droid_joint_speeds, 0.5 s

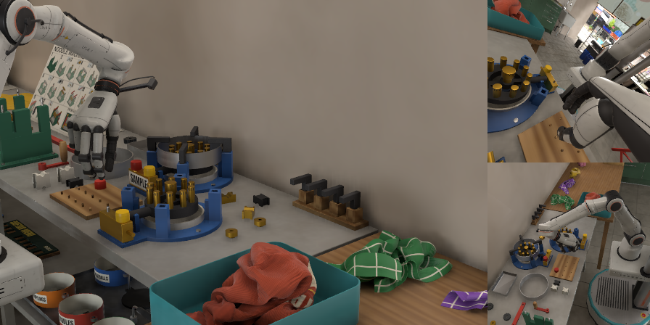R joints -22 29 88 -52 129 126, 486 132 914, -5 -3 -100, -86 -50 6, 44, tips 21 34 177, 34 99 178, 9 99 178, -14 57 94, -30 55 84. Torso joints 437. Base. Camera -455 -1437 1513, 64 70 -31, 74 -68 -1

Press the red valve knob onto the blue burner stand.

[-0.35, 0.45, -0.59, -0.27, 0.20, -0.30, 0.67, 0.000, 0.000, 0.000, 0.000, 0.000, 0.000, 0.000, 0.000, 0.000, 0.000, 0.000, 0.000, 0.000, 0.000, 0.000, 0.000, 0.000, 0.000, 0.000]
